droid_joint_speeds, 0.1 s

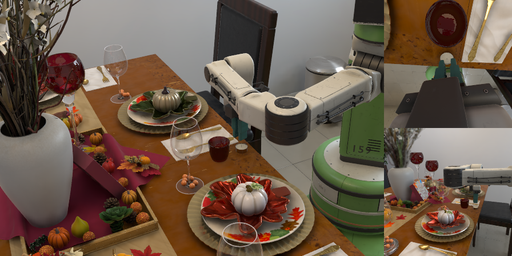R joints 22 89 91 117 -89 -89 -109, 392 -369 820, 0 0 -100, -50 -87 0, 14. Torso joints 253. Camera 1642 11 1628, -79 -34 -51, -36 93 -6

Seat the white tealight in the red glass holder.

[0.00, 0.04, -0.01, 0.00, -0.04, 0.01, 0.00, 0.85, -0.032]
